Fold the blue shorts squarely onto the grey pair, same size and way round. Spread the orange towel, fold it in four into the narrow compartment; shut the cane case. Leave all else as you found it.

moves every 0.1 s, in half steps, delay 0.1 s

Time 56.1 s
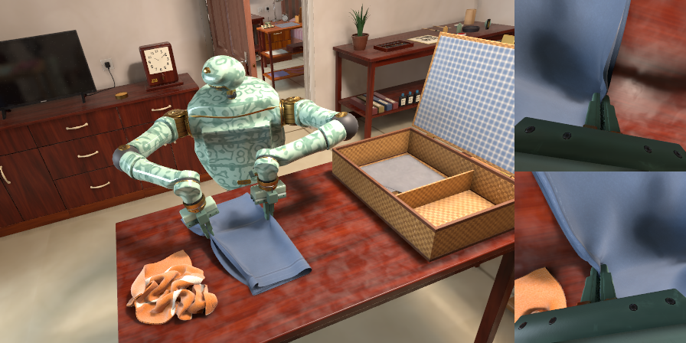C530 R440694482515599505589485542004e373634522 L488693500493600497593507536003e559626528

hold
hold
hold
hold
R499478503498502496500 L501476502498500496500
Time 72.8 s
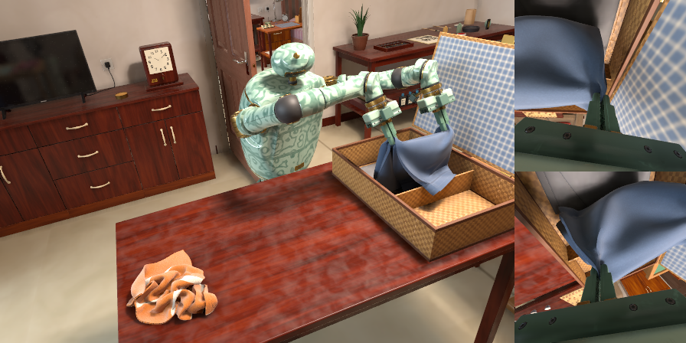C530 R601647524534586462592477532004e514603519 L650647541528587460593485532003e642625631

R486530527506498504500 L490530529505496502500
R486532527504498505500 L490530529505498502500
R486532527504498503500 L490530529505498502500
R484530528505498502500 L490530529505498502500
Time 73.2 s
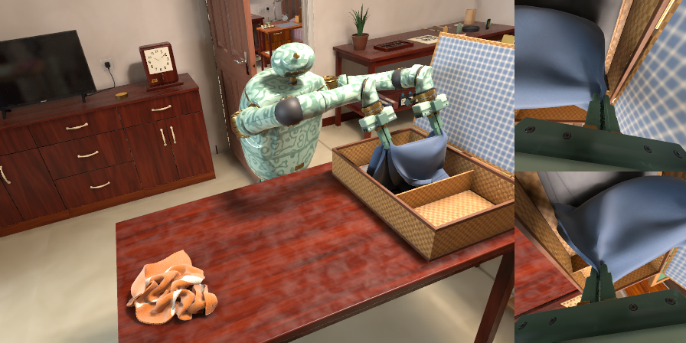C530 R599653530533588466592478532004e514605519 L648653547527589463593485532003e644627636

R484530528506498504500 L490530529507498501500
R486532527 L490530529507496501500
R486532527504498503500 L490530529505496502500
R486530527506498504500 L490530529505498502500
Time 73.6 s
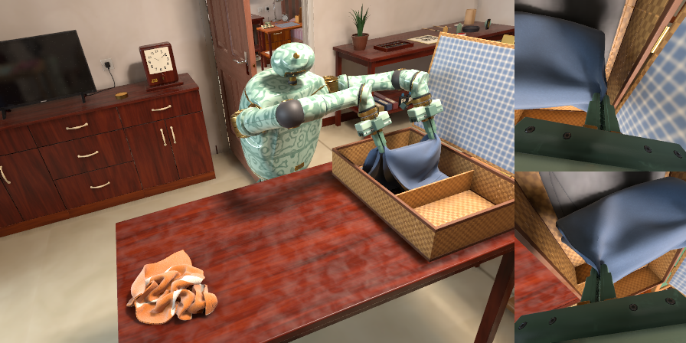C530 R597660536533589469592478532004e515607518 L646660552527591467593484532003e645629640

R486530527506498504500 L490530529505498502500
R487530524504498503500 L491528527505498502500
R490518516504500503500 L493516519
L497506508
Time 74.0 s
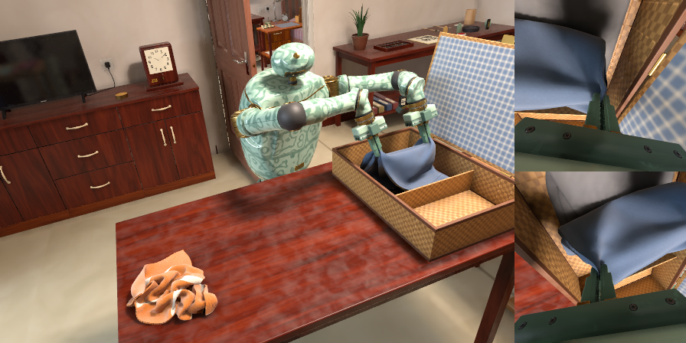C530 R595666541532591472592478532004e516609518 L644667558525592470593485532003e646632644

hold
R496502500
hold
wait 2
R493512512501498502500e504510498 L495510513503498501500
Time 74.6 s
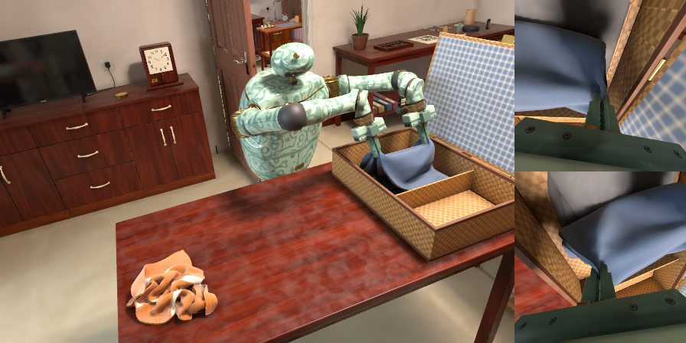C530 R595667542531591473592478531004e516609518 L644667559525592471594485532003e646632645

R487522524502498504500 L492520524
R486524527503498505500 L492524529504498500500
R486524527503498507500 L490522529505498502500
R485524525 L491522527505498502500
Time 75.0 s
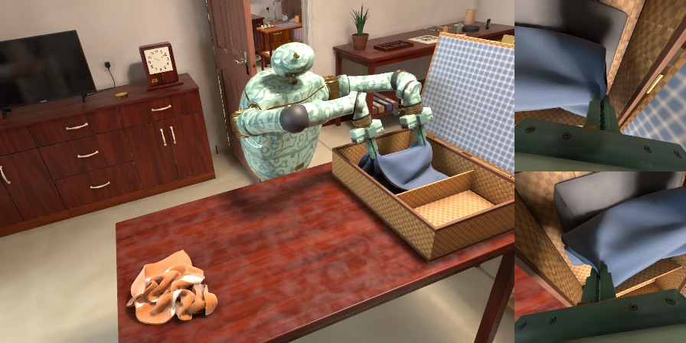C530 R594671547529592475593479532004e518611518 L642671563524593473594485532003e646633648

R486524527503498505500 L491524527505498502500
R486526527503498507500 L490524529504496500500
R488526526 L490524529504496500500
R486524527504498505500 L492524529505498502500
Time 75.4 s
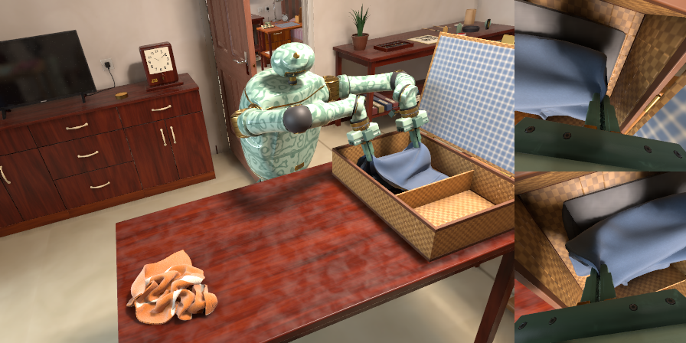C530 R592677552526594477593482532004e520612520 L640677569523594476593485532003e646635652

R486524527505498506500 L492524529505498502500
R485522525 L489522528
R485520525501498506500 L489518528504498500500
R486520527501498506500 L489516528
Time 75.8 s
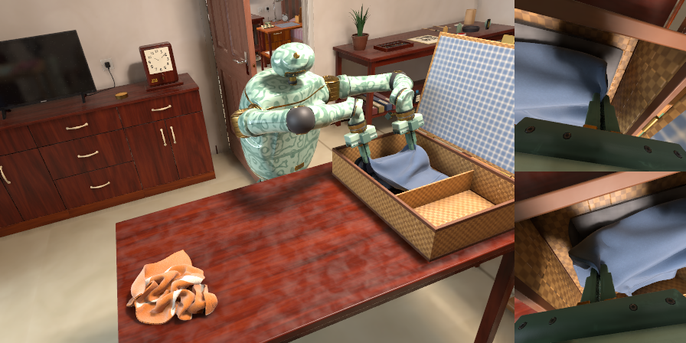C530 R590681558524595479593483532004e523614521 L638681575523595479593485532003e646636656

R486520527503500505500 L491518527503498501500
R486518527503500505500 L492518529504498503500
R487518524503498505500 L491516527
R489512514 L493510517
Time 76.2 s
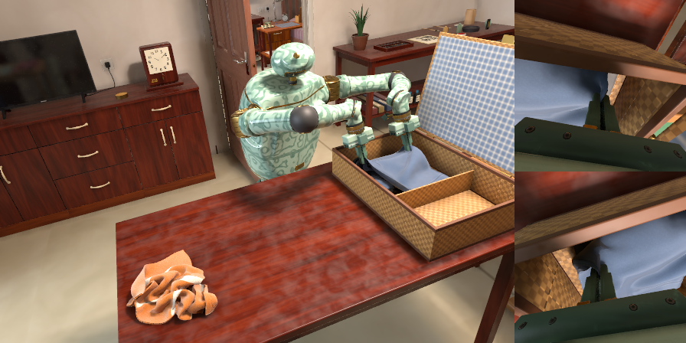C530 R588685563521596481594486532004e526615523 L637685580521596481594486532003e646637660

L496504506502498499500
hold
hold
R496500502
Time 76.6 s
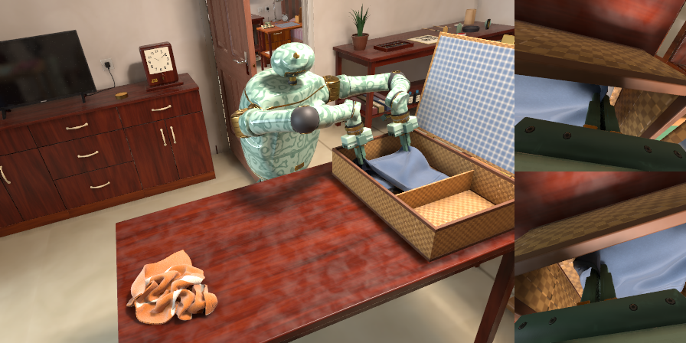C530 R587686564521596481594486532004e526615524 L636686581521596482594485532003e646638661

R495502503 L499500503
R493504508504500505500 L498502510504498503500
R491506513507498505500 L496506515506498504500
R489508514507498505500 L495508518509498505500
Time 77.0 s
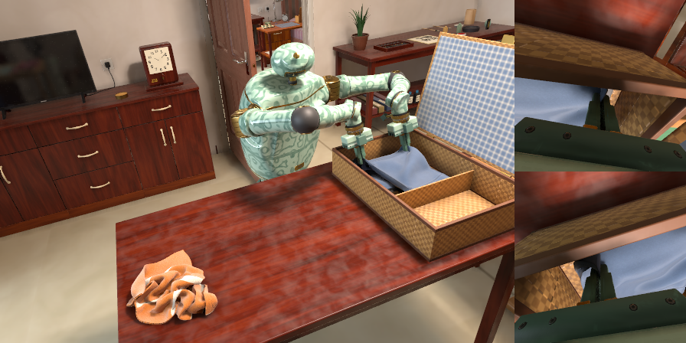C530 R587686566519597483594487532004e526616524 L636686582520597483594486532003e646638661

R489510514508498507500 L495508518509498505500
R490508516508498507500 L495506518509496505500
R489508514507498505500 L495506518508496503500
R491506509504498505500
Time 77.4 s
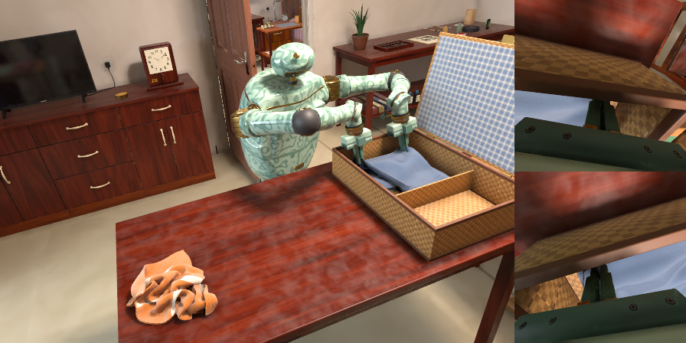C530 R586688569516598489594488532004e527617524 L635688586516598489594488532003e646637662

hold
hold
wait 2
R492500502501500502510 L502500504502500499510
R492500502501500502520 L503500505502500499521
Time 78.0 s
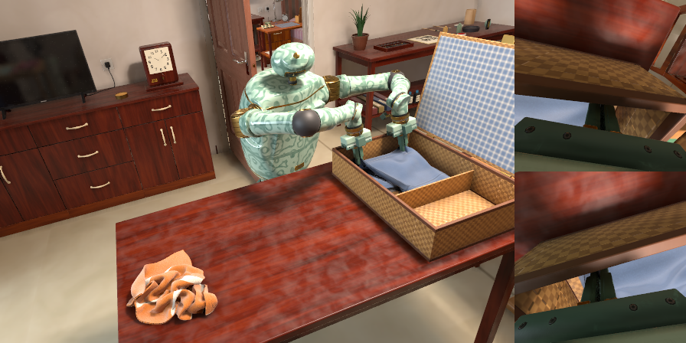C530 R586689569515598490594488532004e527618524 L635688586516598490594488532003e646637662

R494500501
R496498500501498502512e497508495 L499500503500498500512
R496498500
R496496500500500500508 L500496500500500500508
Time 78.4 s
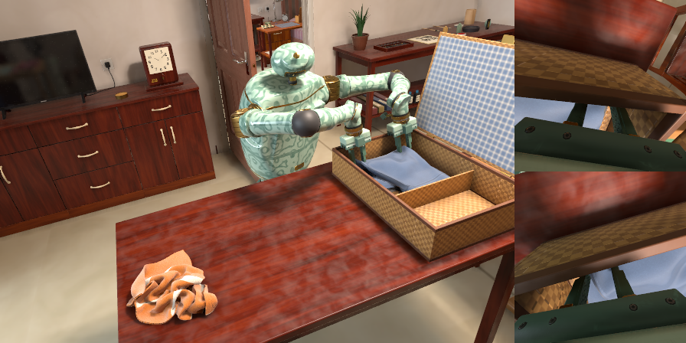C530 R585688569515598491594489532036e527619523 L635689587517598491594487532036e646637662

R496482497 L500480500
R496466497500500500508 L497464499501500502508
R496460497 L496458497
R497458499500500500508 L496458497499500503508
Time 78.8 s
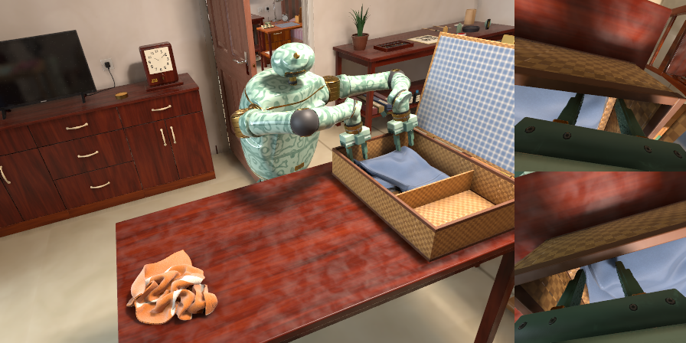C530 R584685569515598491594489532052e525616523 L635685587516598491594488532052e646636662

R497458499 L496460497
R494460496500500500510 L493458495498500501510
R475456485 L477450484499500503500
R457452474502500499510 L458440473501500506510
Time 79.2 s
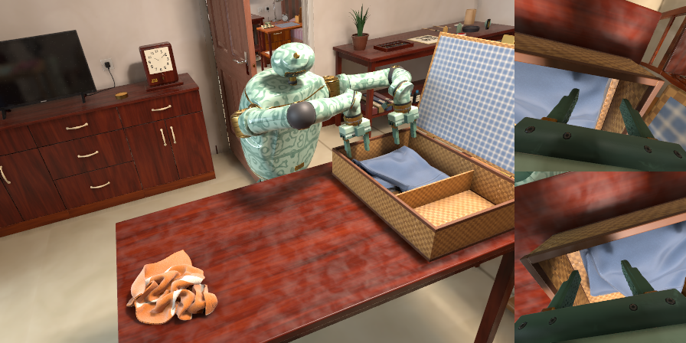C530 R583676568515598491594489533070e523610523 L635676586515598490594489532070e646631661

R449450469 L451436468501500506500
R449450472502500499510e440480473 L451436468500500504510
R449450473503500501500 L452438470500500504500
R448452470503500501510 L452436470499500507510
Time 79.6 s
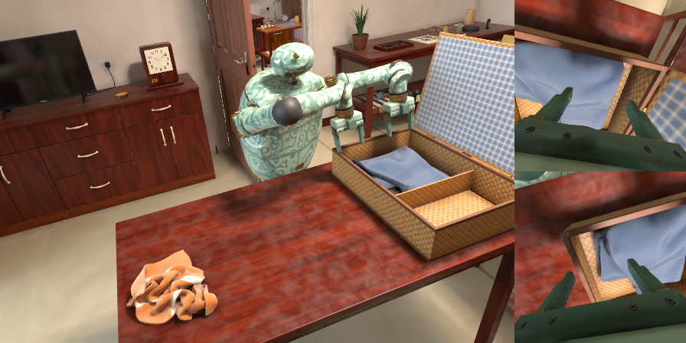C530 R573665562516598492594487533090e511604517 L625662579511599490594493532090e645622651

R449452469502500499500 L451436468499500507500
R450450471502500499510 L451438468500500504510
R450450471503500501500 L452438470500500504500
R451454472503500501500 L456440473499500507500
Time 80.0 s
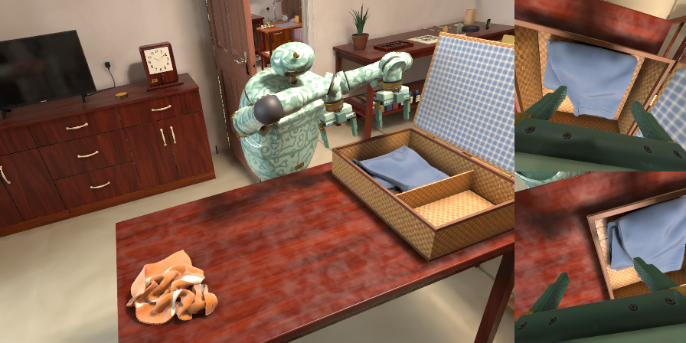C530 R562654555517598494594486532110e496599513 L614648573507599491595497532110e641611642

R470472483 L472462483
hold
R500500500
L501500502
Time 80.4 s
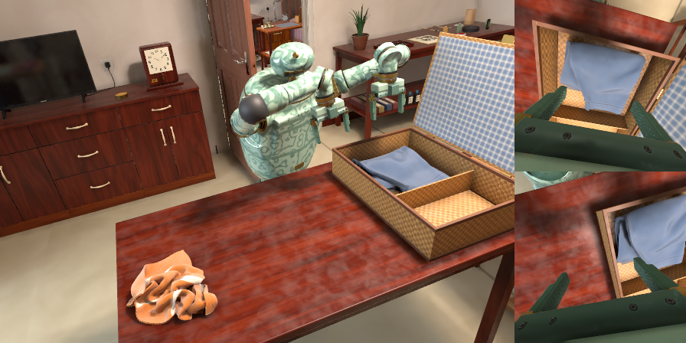C530 R556647551517598495593485532110e487597511 L608640569504599491595499533110e637604637

R501502502500500500488 L502502504499500498487
R519516515 L519522517500500496500
R540530527499500503484 L540546532504500494488
R550536534e568516512 L550556538503500492500
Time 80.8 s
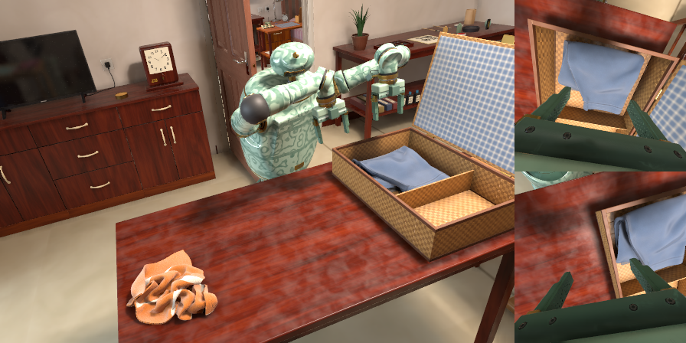C530 R557649552517598495594486532098e489598512 L610642570505599490595498533097e639606639

R547538533498500501487 L549556536503500492488
R544538532498500501500 L546554536505500491500
R545536534498500501488 L547552537505500491487
R548538535 L548554539505500491500e514544542
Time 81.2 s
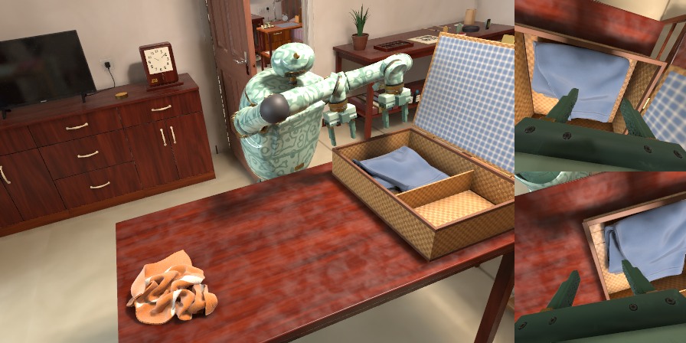C530 R568658559514599494594488532072e504600516 L621655578511599493594492532073e643615647

R546538531500500500497 L546554536503500492497e510548535
R533540522 L535548526501500493500e506538526
R518538514500500500496 L521542516502500495496
R511540510 L514540511
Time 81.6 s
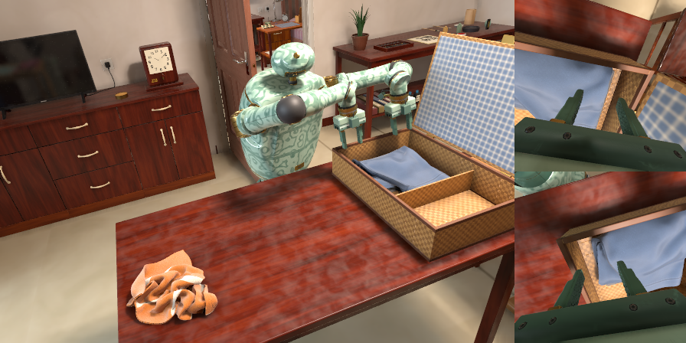C530 R578667566513599494594490532057e516605520 L631667585517598495594486532057e645624656

R514540511501500497497 L516540510501500497497
R516540510 L516540510501500497500
R513538509 L516538510501500497500
R507536505 L510534506501500497500
